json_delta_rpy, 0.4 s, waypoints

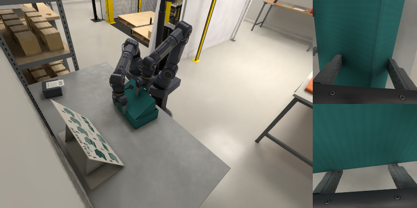R 547 155 71, 2 10 -99, 22 97 10, 79. L 406 210 151, 20 -5 -98, -95 22 -21, 79. Base. Camera 1067 756 885, -61 -39 -69, -61 78 10

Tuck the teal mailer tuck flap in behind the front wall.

{"right": {"position": {"x": -0.1, "y": 0.3, "z": 0.0}}, "left": {"position": {"x": 7.8, "y": -1.6, "z": -6.0}, "rotation": {"roll": 0.2, "pitch": 0.4, "yaw": 0.0}}}
